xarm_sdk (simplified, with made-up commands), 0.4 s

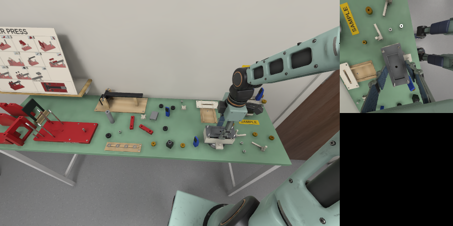R 402 36 107, 0 1 -100, -97 -22 0, 57. Base. Camera -7 157 654, 61 18 -77, 29 -96 0
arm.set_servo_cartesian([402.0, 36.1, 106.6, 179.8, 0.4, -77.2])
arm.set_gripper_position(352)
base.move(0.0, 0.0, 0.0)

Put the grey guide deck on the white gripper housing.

arm.set_servo_cartesian([402.2, 36.1, 96.6, 179.9, 0.4, -77.1])
arm.set_gripper_position(291)
